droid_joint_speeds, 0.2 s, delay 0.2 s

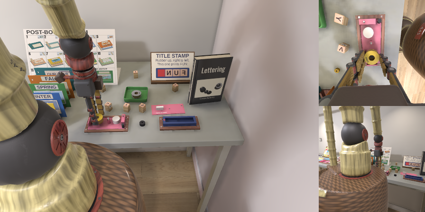R joints -22 -6 46 119 0 21 91, 348 131 48, 0 0 -100, -93 -37 0, 40. Torso joints 263. Base. Camera -81 -252 567, 71 23 -66, 32 -95 2

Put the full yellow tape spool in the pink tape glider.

[-0.01, 0.07, 0.05, -0.04, -0.01, -0.07, 0.01, 0.77, 0.000, 0.000, 0.000, 0.00]
